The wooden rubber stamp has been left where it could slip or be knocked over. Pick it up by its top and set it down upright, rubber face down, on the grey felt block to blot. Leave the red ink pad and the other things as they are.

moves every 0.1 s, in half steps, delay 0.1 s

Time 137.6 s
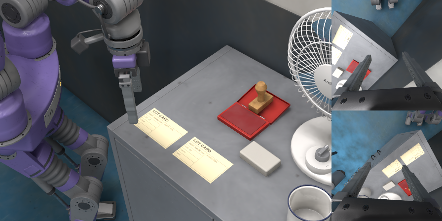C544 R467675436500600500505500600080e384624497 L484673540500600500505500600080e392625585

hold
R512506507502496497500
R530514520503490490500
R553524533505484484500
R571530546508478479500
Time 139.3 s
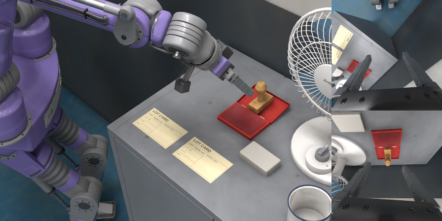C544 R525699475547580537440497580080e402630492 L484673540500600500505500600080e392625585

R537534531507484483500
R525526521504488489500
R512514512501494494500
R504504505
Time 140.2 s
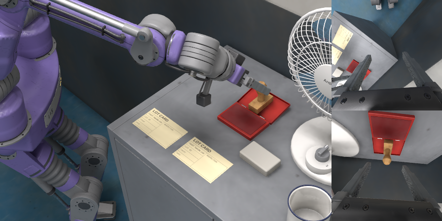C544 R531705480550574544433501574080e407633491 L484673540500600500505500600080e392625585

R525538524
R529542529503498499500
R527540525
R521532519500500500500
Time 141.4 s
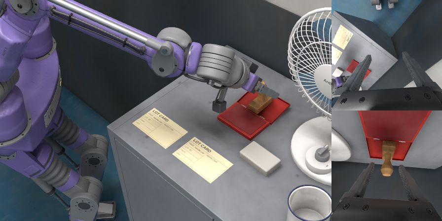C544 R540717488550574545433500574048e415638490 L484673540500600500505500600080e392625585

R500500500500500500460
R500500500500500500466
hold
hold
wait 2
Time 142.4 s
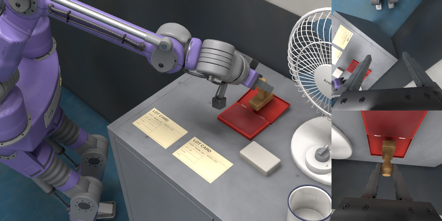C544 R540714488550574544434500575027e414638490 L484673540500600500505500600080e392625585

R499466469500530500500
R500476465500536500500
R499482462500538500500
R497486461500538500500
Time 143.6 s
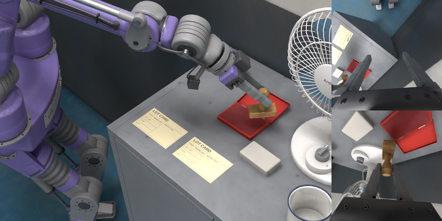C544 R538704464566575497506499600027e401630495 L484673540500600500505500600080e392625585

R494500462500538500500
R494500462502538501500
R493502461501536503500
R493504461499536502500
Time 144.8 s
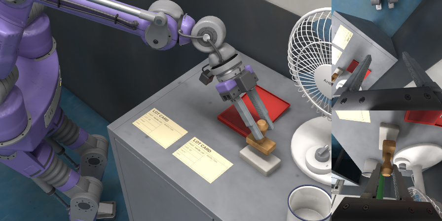C544 R533709441543577452575500566027e409634495 L484673540500600500505500600080e392625585

R497510494499506502500
hold
hold
hold
R502512501
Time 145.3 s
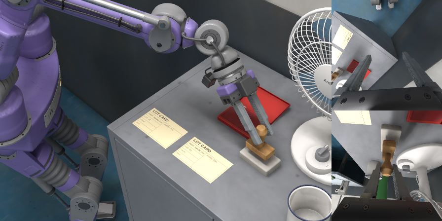C544 R533710440541577450577501564027e410635495 L484673540500600500505500600080e392625585

R502522504
R502522504
R502514501
R500508500
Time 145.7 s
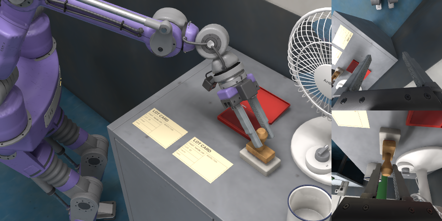C544 R533714441541577450577501564027e412635494 L484673540500600500505500600080e392625585

R498506499
hold
hold
hold
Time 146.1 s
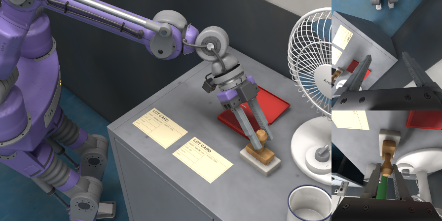C544 R533715441541577450577501564027e412635494 L484673540500600500505500600080e392625585

R500502500499500502533
hold
R501502498500500500500
hold
hold
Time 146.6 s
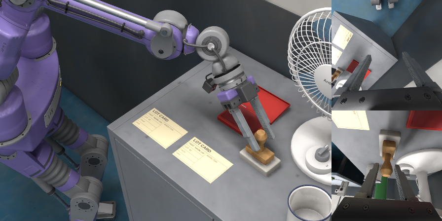C544 R533715441541577450577501564047e412636494 L484673540500600500505500600080e392625585

hold
R496492507500500500520
R489478515
R482458522
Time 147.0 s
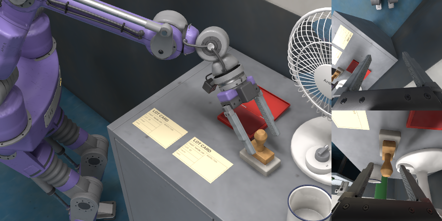C544 R533715441541577450577501564074e411635495 L484673540500600500505500600080e392625585

R476438530
R475426532
R476422530
R481428524
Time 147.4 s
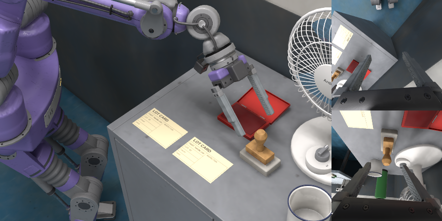C544 R528703447541577450577501564080e404631497 L484673540500600500505500600080e392625585

R486444515
R492466509
R498486503
hold
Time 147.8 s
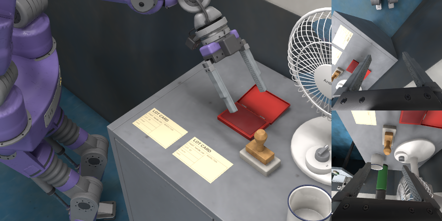C544 R525690451541577450577501564080e398628499 L484673540500600500505500600080e392625585

hold
hold
R500500500
hold
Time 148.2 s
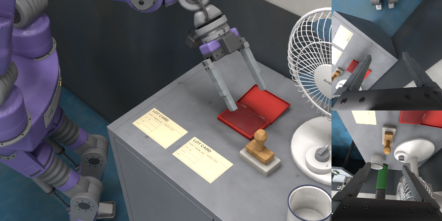C544 R525690451541577450577501564080e398628499 L484673540500600500505500600080e392625585

hold
hold
hold
hold
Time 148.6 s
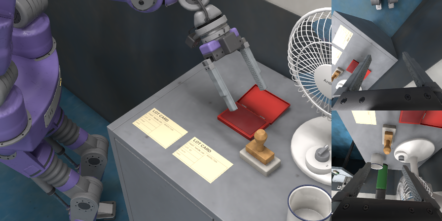C544 R525690451541577450577501564080e398628499 L484673540500600500505500600080e392625585

done
